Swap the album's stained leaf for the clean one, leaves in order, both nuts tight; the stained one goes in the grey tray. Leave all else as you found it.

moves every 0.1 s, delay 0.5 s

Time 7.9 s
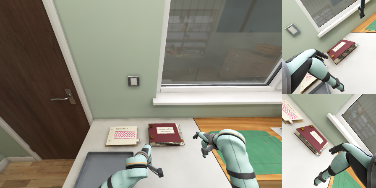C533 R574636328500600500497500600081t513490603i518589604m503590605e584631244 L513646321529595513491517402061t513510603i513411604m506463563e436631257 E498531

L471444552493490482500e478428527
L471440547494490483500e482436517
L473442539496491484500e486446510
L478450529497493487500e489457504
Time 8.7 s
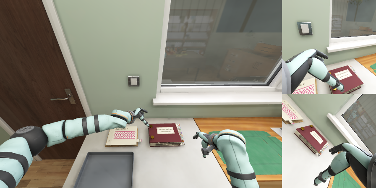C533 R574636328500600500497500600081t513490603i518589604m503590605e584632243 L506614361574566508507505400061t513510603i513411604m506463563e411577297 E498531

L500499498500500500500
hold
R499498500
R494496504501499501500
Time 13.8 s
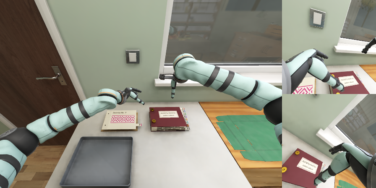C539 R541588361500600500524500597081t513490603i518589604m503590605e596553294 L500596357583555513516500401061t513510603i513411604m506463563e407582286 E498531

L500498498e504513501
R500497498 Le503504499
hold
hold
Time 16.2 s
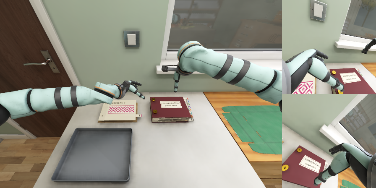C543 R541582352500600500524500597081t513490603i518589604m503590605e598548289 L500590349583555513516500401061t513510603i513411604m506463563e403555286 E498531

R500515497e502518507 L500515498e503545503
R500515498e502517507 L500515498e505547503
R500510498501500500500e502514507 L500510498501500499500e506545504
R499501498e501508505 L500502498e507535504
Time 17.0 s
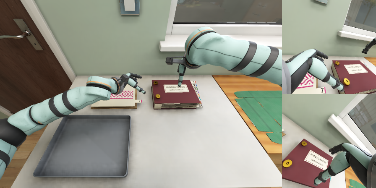C549 R542578338500600499524501597081t513490603i518589604m503590605e602540279 L500586335583555512516499401061t513510603i513411604m506463563e403578274 E498531

hold
Le495488503
Le488469507
Le486460509
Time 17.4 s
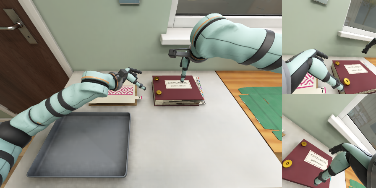C550 R542573335500600500524500597081t513490603i518589604m503590605e603536278 L501581332583555513516500401061t513510603i513411604m506463563e405583272 E498531

Le489458508
L499499499500500500500e494459507
Le497460506
Le500468505
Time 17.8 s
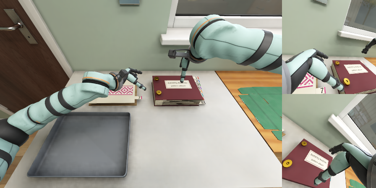C550 R542573336500600500524500597081t513490603i518589604m503590605e603537277 L501582332583555513516500401061t513510603i513411604m506463563e404581273 E498531

hold
hold
R496501503500502500500t500501500i500499500m500499500 L502501501t500499500i500501500
R492504506500504500500t500506501i500494501m500493500 L505503503500499500500t500494501i500506501
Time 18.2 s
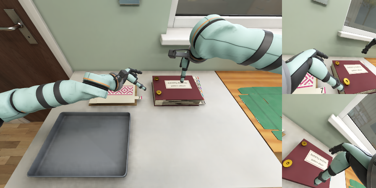C550 R542573336500600500524500597081t513490603i518589604m503590605e603537278 L501581332583554514516500401061t513510603i513411604m506463563e399563276 E498531

R491506508500505500500t500511501i500488501m500488500 L507504503t500488501i500511501
R492505508501505500500t500515501i500486501m500488500 L507504503t500485501i500515501
R492505507501505499500t500513500i500488500m500488500 L506504503500499499500t500487500i500514500
R492505507500505499500t500512500i500489500m500488500 L506504502t500488500i500513500
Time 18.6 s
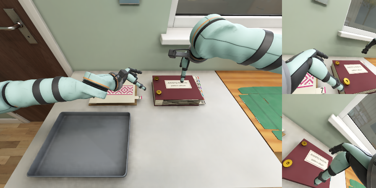C550 R542573336500600500525500597081t513490603i518589604m503590605e603537278 L501581332583554513516500401061t513510603i513411604m506463563e399554277 E498531

R492504508500505500500t500512500i500489500m500488500 L506503502t500487500i500512500
R492504508501505500500t500506500i500496500m500490500 L507503503t500487500i500512500
R492505507501505500500t500505500i500495500m500495500 L506504503501499500500t500490500i500512500e509504504
R492505507500505500500t500500499i500499500m500499500 L506504502t500491500i500510500
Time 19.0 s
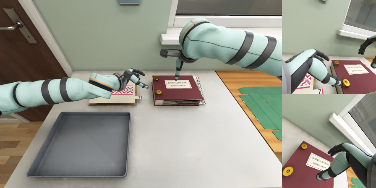C550 R538576340500600500532500595062t513502605i518576606m503578605e598537281 L504584334583554514517500401041t513498605i513425605m506463563e402556279 E498531

R492505507500505500500t500500499i500497500 L506504502500499499500t500492500i500505500
R492505508500505500500t500501500i500498500m500498500 L506505502t500497500i500503500
R492505508500505500500m500499500 L506504502t500498500i499500500
R492505507501505500500 L506504502500499500500i500502500m500500499
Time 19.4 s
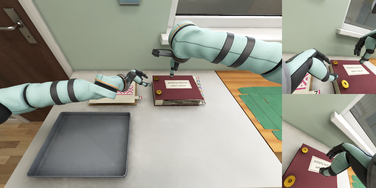C550 R535579344501600500539500592039t513513605i518566606m503565605e592538285 L507586336583554515518500402020t513483605i513439605m506463563e405559280 E498531

R492504507501505500500i500499500 L506505501t500498500i500501500m499500500
R492504507500505500500t500501500i500499500m500499500 L506505501501499499500i500502500
R492505507500505500500t500501500 L506505501i499500500
R492505508501505500500 L506505501i499500500
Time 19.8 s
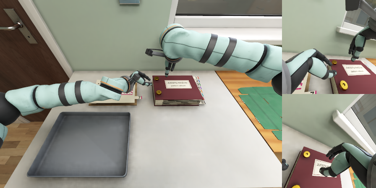C550 R531582348501600499547500588036t513514604i518563606m504563605e586539288 L509589337583553516519500402009t513476605i513447605m506463563e408561281 E498531

R492505508501505500500t500501500 L506505501i500499500
R492504507500505500500 L506504501500499499500
R495502503 L503502500
hold
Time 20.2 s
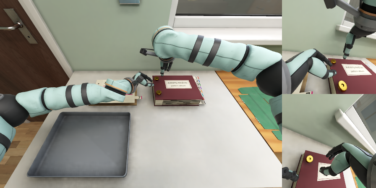C550 R528585351501600499554500584034t513515604i518562606m504563605e579541290 L512591339584552517520500402007t513475605i513448605m505463562e411565282 E498531

hold
hold
R501498499
hold
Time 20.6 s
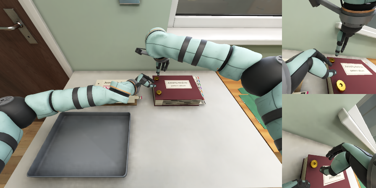C550 R524587355501600499560500580033t513516604i518562606m504562605e572542292 L515594340584551518521500402007t513475605i513447605m505463562e414568282 E498531

L500498499
L500497498
hold
L500498499
hold
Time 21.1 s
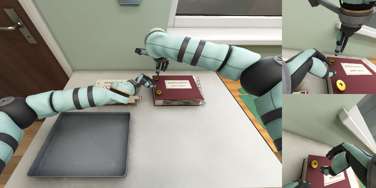C550 R524587355501600499560500580033t513516604i518562606m504562605e571542292 L515594340584551518521500402007t513475605i513447605m505463562e414568282 E498531

hold
R494508500501507501500 L510505500500499499500
R489518501501513501500 L518511501501499499500
R492519501500510500500 L512513501501499499500e515519499
R496515500 L505510500e508517496
R499514498 L502509499e505513496
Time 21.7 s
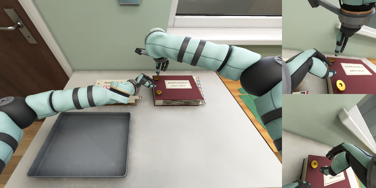C550 R524587355501600499560500580033t513516604i518562606m504562605e572542292 L515594339584551518521500402007t513475605i513447605m505463562e414568282 E498531

R500512498 L502508498
R501507499 L502506498t498501500
R501502499 Li499500500
Lt497503500
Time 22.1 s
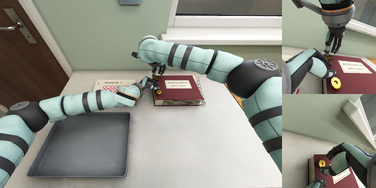C550 R521595356500600500570500572033t513516604i518562606m504562605e565545293 L520599340584550519522500403007t513475605i513447605m505463562e419574282 E498531

hold
Ri500501500 Lt496504500
hold
R501498500 Lt495504501
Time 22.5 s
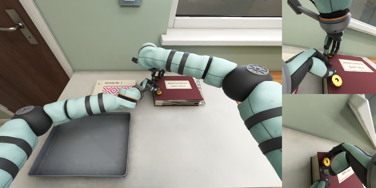C550 R521600357500600500570500572033t513516604i518562606m504562605e565549294 L520601341584550520522501403004t515472604i514447605m505463562e420578282 E498531

R502499501 Li498500500
L502504498t494505501
Li498500500
Li498500500
Lt494506501i498500500
Rt500505500i500495500m500495500
R501498499 Lt494507501i498500500
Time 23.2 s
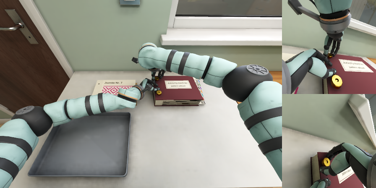C550 R521600357500600500570500572033t513516604i518562605m504562605e565549294 L520601341585549520523501403004t515472604i514448605m505463562e420578282 E498531

Ri500494500m500495500 Lt493507501
Rt500504500i500494500m500495500
R501499499t500499500i500494500m500495500 Lt493508501
Ri500494500m500495500
R501499499500499500500i500499500m500495500
R500499499m500495500 Lt493509501
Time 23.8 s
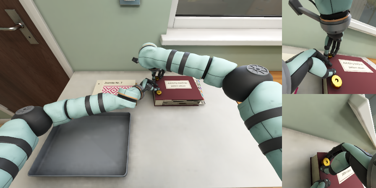C550 R522600357500600500570500572026t513520604i518558606m504558605e565549294 L520601341585549520522501403004t514472604i513448605m505463562e420578282 E498531

R500499499500498501500i500500499m500495500 Lt492509500
R500499499500497501500t500507499i500492498m500498499
R500499499500495500500t501518495i499485495m500495496 Lt492509500
R500499499500490500500t502528490i499479492m500491495 Lt492509501i498499500
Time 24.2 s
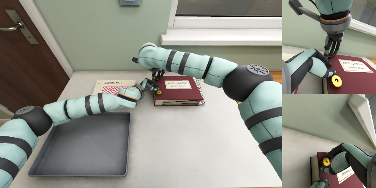C550 R522600357500600500570500572022t513519605i518554606m504552605e565549294 L520601341585549520522501403004t514472604i513448605m505463562e420578282 E498531

R500499499500485500500t503529489i499479491m501490495 Lt492509501i498498500
R500499499500481500500t501521493i498484494m501493497
R500498499500476500500t501519494i497486494m501494497 Lt491509501
R500499499500472500500t501520493i497484494m500493497 Lt491510501i498498500
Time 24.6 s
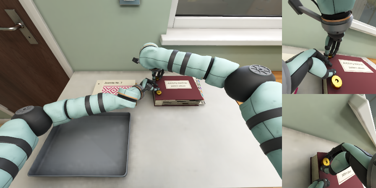C550 R521600357500600500567500575019t513520604i518553606m503551606e566549294 L520601341585549520523501403005t514473604i513448605m505463562e420578282 E498531

R501499499500467500500t502523492i499482493m500492497
R501499499500463500500t502526490i499480492m501491496
R501499499500459501500t502527490i499479491m501491496 Li498498500
R501499499500456501500
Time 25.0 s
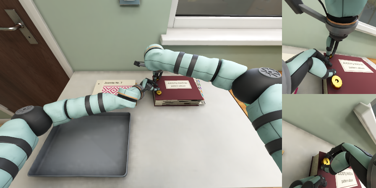C550 R521600357500600500546500589016t513522604i518552606m504550605e571550293 L520601341585549520522501403005t514473604i513448605m505463562e420577282 E498531

R500499499500455500500 Lt490511500
R500499499500455500500
R501499499500456500500 Li498497501
R501499500500458500500 Lt494507501i499498501
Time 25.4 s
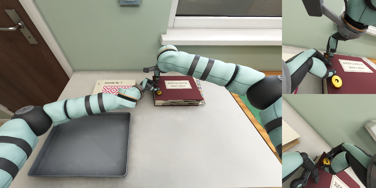C550 R521600357500600500495500600016t514523604i520552606m503550605e582553290 L520601341585549520522501403005t514473604i513448605m505463563e420577282 E498531

R501499499500462501500 Lt498502500i500499500m501500499
R501499499500468501500 Lt499500500
R501499499500477500500t504526489i494480490m500489495 Lt499500500i499500500
Li499500500m500500499
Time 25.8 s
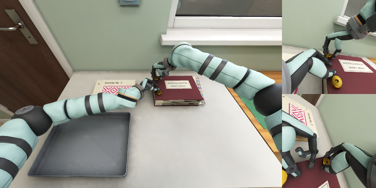C550 R521600357500600500432500574015t513523604i523551605m504551605e589557287 L520601341585549520522501403005t514473604i513448605m505463563e420577282 E498531

R501499499499498500500
R502499500
hold
hold
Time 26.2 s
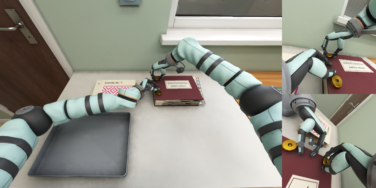C550 R521600357499600501404499529015t513523604i523551605m504551605e582561289 L520601341585550520522501403005t515473604i514448605m505463562e420578282 E498531

Rt500514496i500488496m501496498
Rt499500500i500499500m500501500
Rt500499500i500501500
Rt500498500i499501500m500501500
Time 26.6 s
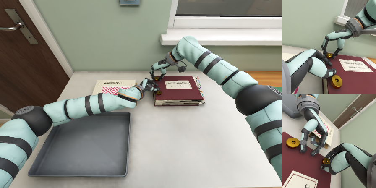C550 R521600357499600501403499524015t515523604i517553606m502550605e580562290 L520601341585550520522501403004t515472604i514448605m505463561e420578282 E498531

Rt500498500i499501500m500502500
Rt499497500i500502500m500503500
Rt499493500i500508499m500512499
Rt498495500i500509498m501510499
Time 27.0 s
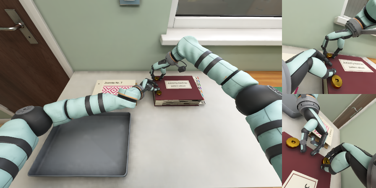C550 R521600357499600501403499524018t515522604i518554606m502551605e580562290 L520601341585550520522501403004t515472604i514448605m505463561e420578282 E498531

Rt498497500i500506499m501507500
Ri500501500
R499499499
R497499500
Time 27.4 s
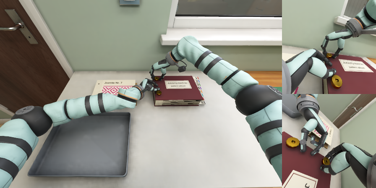C550 R521600357500600501403499524023t515519604i517557606m502554605e580561290 L520601341585550520522501403004t515472604i514448605m505463561e420578282 E498531

R496498500
R496498500
R496499503
R497499507500501500500t500501500m501500500
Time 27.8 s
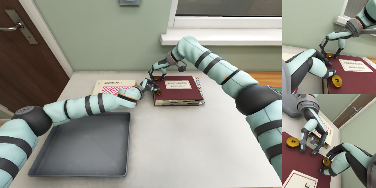C550 R521600357500600500403499524035t513515604i517564605m503563605e580561290 L520601341585550520522501403004t515472604i514448605m505463561e420578282 E498531

R496499508
R493499507500501500500t500504500
R489498504500502500500t500506500
R488498501t501507500
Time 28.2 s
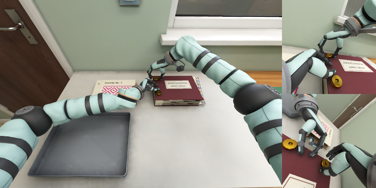C550 R519599357500600500403499524036t513514604i517563605m503563605e578561290 L520601341584550520522501403004t515472604i514448605m505463561e420578282 E498531

R488499497501501500500t503509500
R489499493501502500500t505509500
R494498490500502500500t507507500
R499499489500502500500t509503500
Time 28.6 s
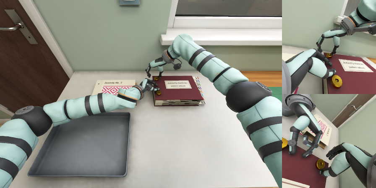C550 R517599361500600500403500526039t511511605i517563605m504563605e573560292 L520601341584550520522501403004t515472604i514448605m505463561e420578282 E498531

R504500489t508499500
R509500490500502500500t505497500
R512500493t503494501
R513500497499501501500t500492501
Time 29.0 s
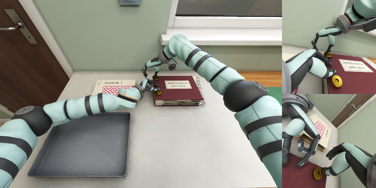C550 R512599360500600501404500528030t508520604i517563605m504563605e571560292 L520601341585550520522501403004t515472604i514448605m505463561e420578281 E498531

R513500502499502501500t497490501
R512499506500502500500t495489501
R508499508t493491501
R503499510500501500500t491495501
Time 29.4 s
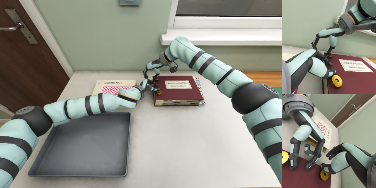C550 R514599356500600501405500530026t517524603i517563605m504563605e577561291 L520601341585549520522501403004t515472604i514448605m505463561e420578282 E498531

R498499510500501500500t493499500
R494499508500501500500t495502500
R491499505500502500500t497504500
R489499502t499505500
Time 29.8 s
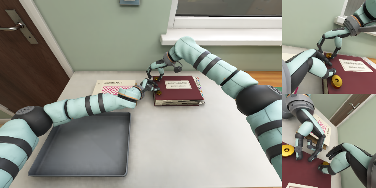C550 R519599357500600500405499533036t519514604i517563605m504563605e580561290 L520601341584550520522501403004t515472604i514448605m505463561e420578282 E498531

R489499498501501500500t502506500
R491499494501501500500t504507500e499497501
R493499491500502500500t507507500e504498500
R497499489t510505500
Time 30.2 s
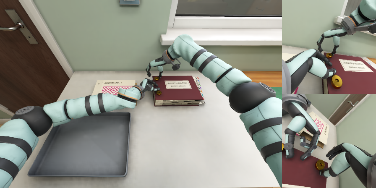C550 R517599361499600500406500534040t509510605i517563605m504563605e575560291 L520601341584550520522501403004t515472604i514448605m505463561e420578282 E498531

R502499488500502500500t512501500
R508499489500502500500t511497501
R512500492500502500500t508493501
R514501495499502500500t504491501
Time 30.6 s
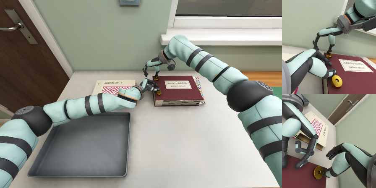C550 R513599360500600501407500536034t504516604i517563605m504563605e573559292 L520601341585550520522501403004t515472604i514448605m505463561e420578281 E498531

R514501500499502500500t500489501
R512500504t496489501
R509499507500501500500t494492501
R505499509500502500500t492495501
